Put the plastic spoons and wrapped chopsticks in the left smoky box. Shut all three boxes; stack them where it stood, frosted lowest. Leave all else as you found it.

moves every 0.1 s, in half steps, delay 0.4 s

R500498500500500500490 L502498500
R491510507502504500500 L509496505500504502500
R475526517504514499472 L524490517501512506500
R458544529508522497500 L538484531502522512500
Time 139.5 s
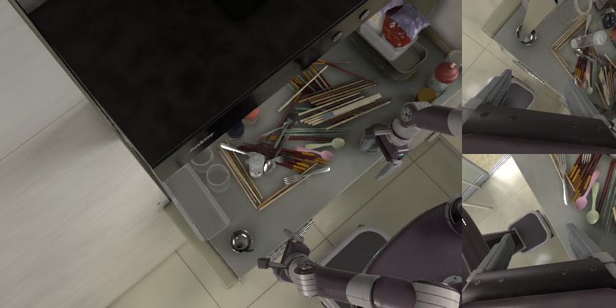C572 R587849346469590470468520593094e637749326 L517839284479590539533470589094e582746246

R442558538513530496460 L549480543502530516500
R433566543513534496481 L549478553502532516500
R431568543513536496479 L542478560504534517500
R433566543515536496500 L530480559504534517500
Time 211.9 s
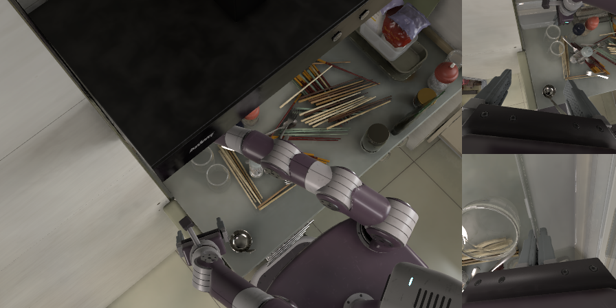C572 R454883382485597521438475574007e518802337 L464811295483583553595500531094e523728229

hold
hold
L504496501
hold
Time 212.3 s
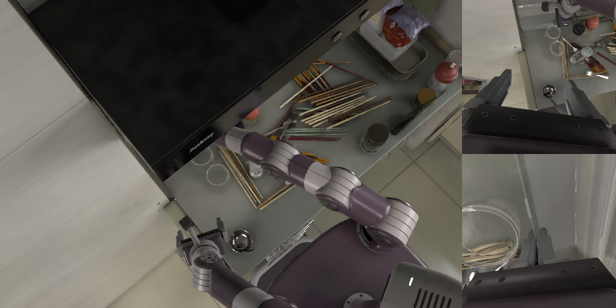C572 R454885382486597521438475574007e517803337 L464811295483583553595500531094e523728229

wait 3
R502498500498498502500
R502502500
R500506498
R500506498
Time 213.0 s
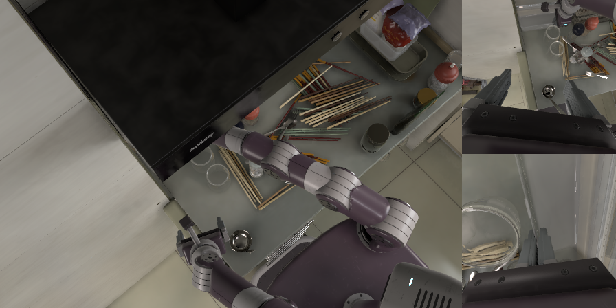C572 R454885382486597521438475574007e517803337 L464810295483583553595500531094e523728229

R502506500
R502508500
R502510498
R502508498
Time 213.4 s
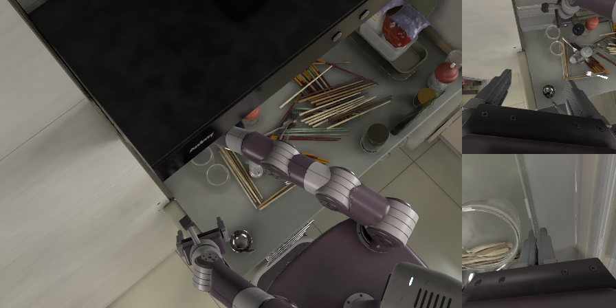C572 R454886382485597519437476574007e518804337 L464810295483583553595500531094e523728229

R502508500
R502510500
R502496498
hold
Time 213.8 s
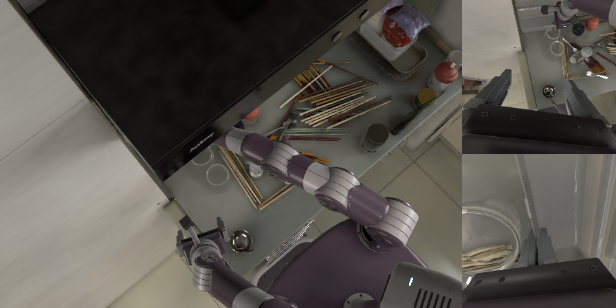C572 R454889382485597519437476574007e517807337 L464810295483583553595500531094e523728229

hold
hold
hold
hold
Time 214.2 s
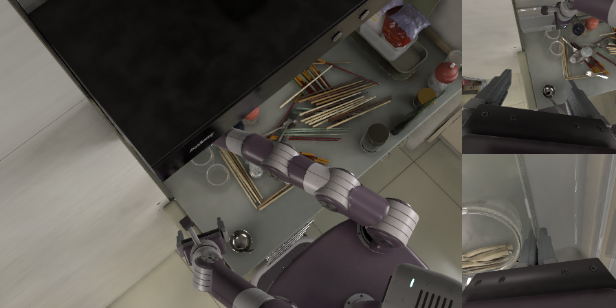C572 R454889382485597520437475574007e517807337 L464810295483583553595500531094e523728229

R500498500500500500510
R500498500500500500507
hold
hold
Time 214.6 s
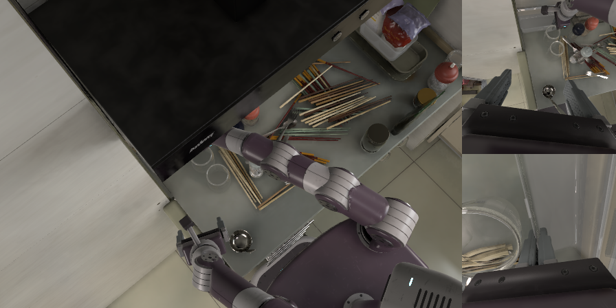C572 R454889382485597519437476574007e517807337 L464810295483583553595500531094e523728229

R504492499
R505474497
R506454497
R507438495
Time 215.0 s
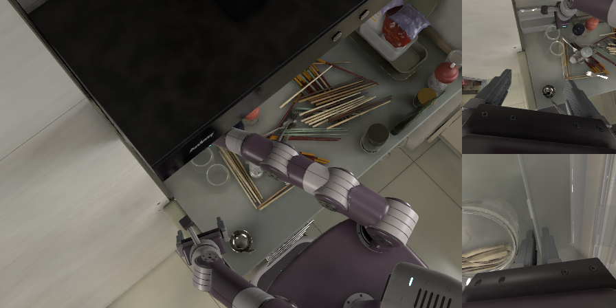C572 R454889382485597519437476574014e517807337 L464810295483583553595500531094e523728229

R509436491500500500494
R512444487
R516460484498500500487
R519474478
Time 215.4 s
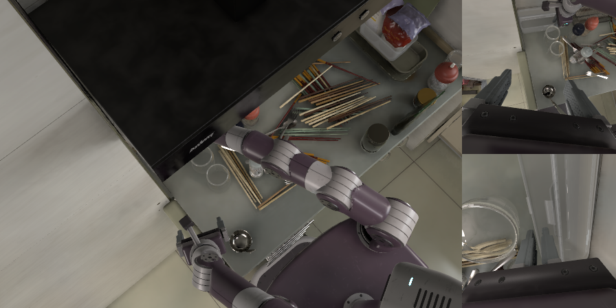C572 R454882381485597520437475574014e518801337 L464810295483583553595500531094e523728229

R519488478
hold
hold
hold
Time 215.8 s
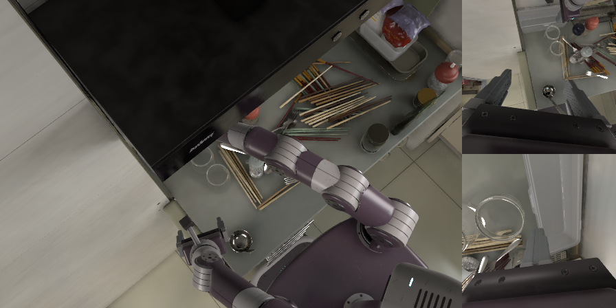C572 R456872378484597519437475574000e520789335 L464810295483583553595500531094e523728229

hold
R485500506503500506500
R466506513506498515500
R451518518506498517500
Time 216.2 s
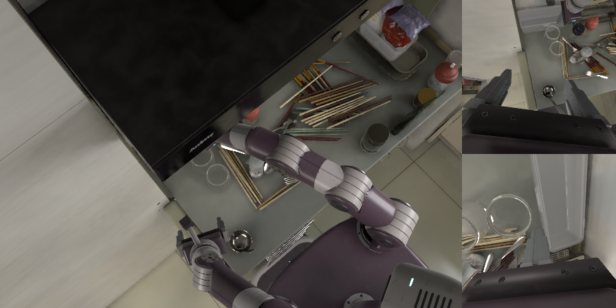C572 R458871376485597519437476574000e521784334 L464810295483583553595500531094e523728229

R447528519506498517500
R462530513
R485528506
R498522502
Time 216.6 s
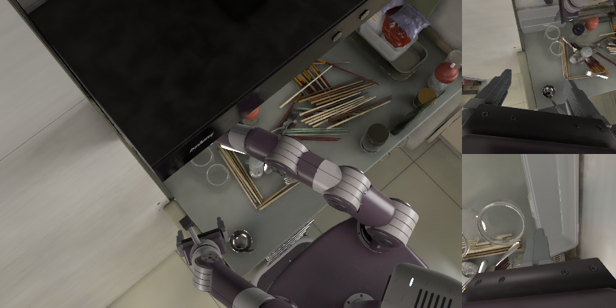C572 R453872378478595521438470573000e520787334 L464810295483583553595500531094e523728229

R500514500
R502508498
R502502498500500502500
R504486501
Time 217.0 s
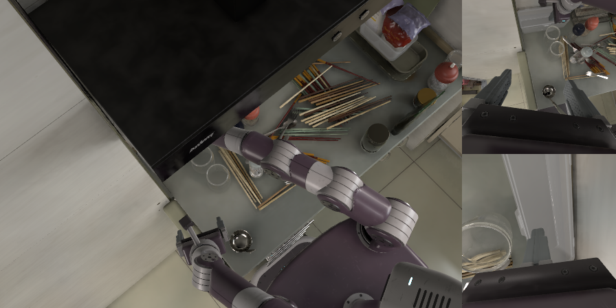C572 R446879381473594523439465572000e517798336 L464810295483583553595500531094e523728229

R507466505500500500510
R516442516500500502507
R528428528499498504500
R537426539497498508506
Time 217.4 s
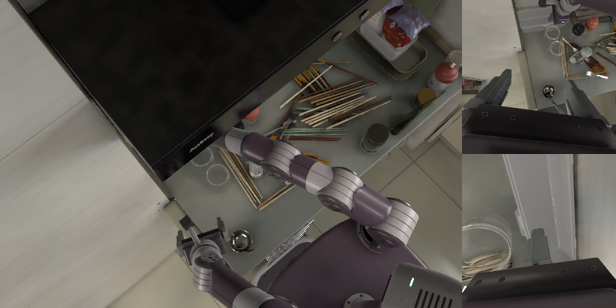C572 R446880381472593523440465571000e517799336 L464810295483583553595500531094e523728229

R544430550495498507512
R553440558495498507500
R558450561497498510505
R564464561497498508500
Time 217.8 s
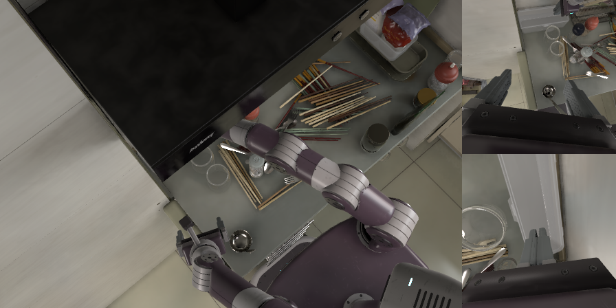C572 R450868385470593523440463571005e521789337 L464810295483583553595500531094e523728229

R570478562497498508505
R572492560497498508500
R574498563497498508505
R574502561497498506500
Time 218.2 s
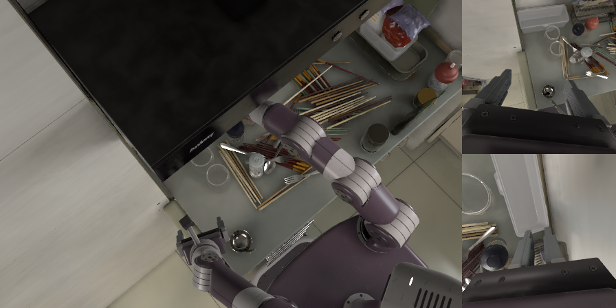C572 R461856398463591519442461571021e530778344 L464810295483583553595500531094e523728229

R571502558497498506503
R560500547497498506500
R544500532
R524498517500500502500
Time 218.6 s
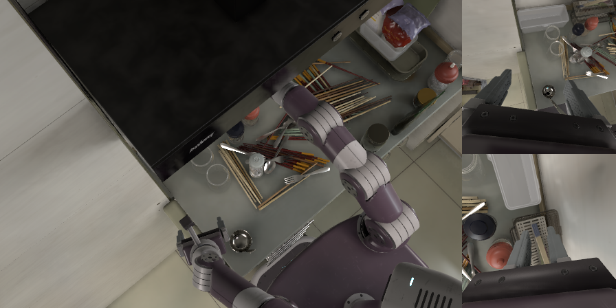C572 R477854412458589516443460571031e540776352 L464810295483583553595500531094e523728229

hold
hold
hold
hold
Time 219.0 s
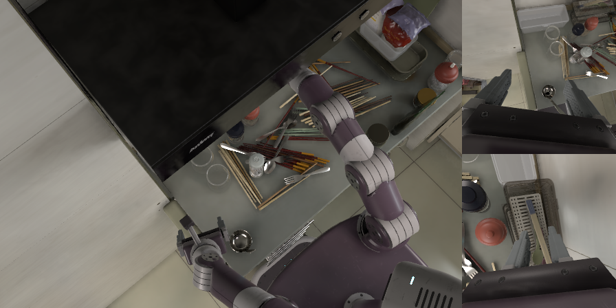C572 R488855422454588514443459571034e548778358 L464810295483583553595500531094e523728229

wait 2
R501500496
hold
R500498498
hold
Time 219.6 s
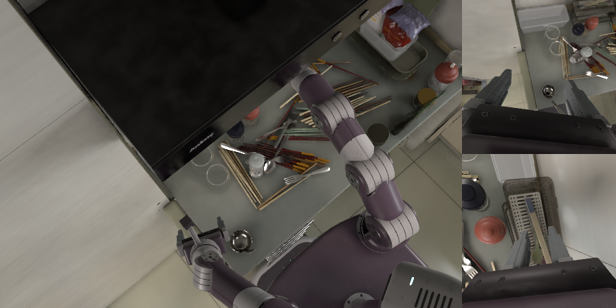C572 R488855422454588514443459572034e548778359 L464810295483583553595500531094e523728229

hold
B500497500
B500486500
B500472500
B500459500
B500449500
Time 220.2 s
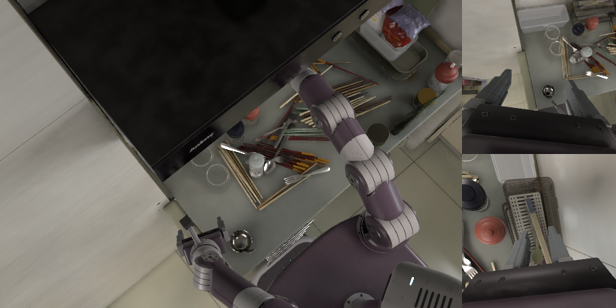C572 R488855422454588514443459572034e548778359 L464810295483583553595500531094e523728229

B500442500
B500441500
B500444500
B500451500
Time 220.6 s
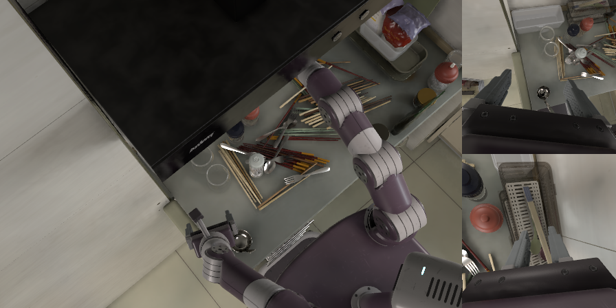C572 R496855428455588514443459571034e557778366 L472811301483583553595499531094e531728236

B500461500
B500473500
B500488500
hold
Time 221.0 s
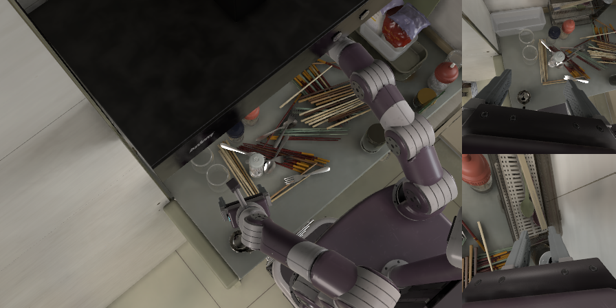C572 R517855445454588514443459572034e576778381 L492810318483583553595500531094e551728252

hold
R498506500507504495500 B500500500
R501518506513508492500
R497530510518512486500
